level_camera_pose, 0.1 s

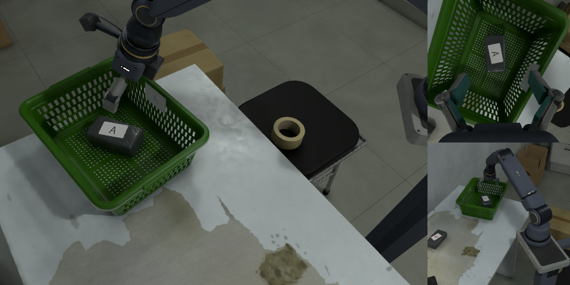R -156 524 515, -35 93 13, 34 0 94, 96. Camera 705, 4 80 60, 100 -5 0
R461631379465593513534500594096

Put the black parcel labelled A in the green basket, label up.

done
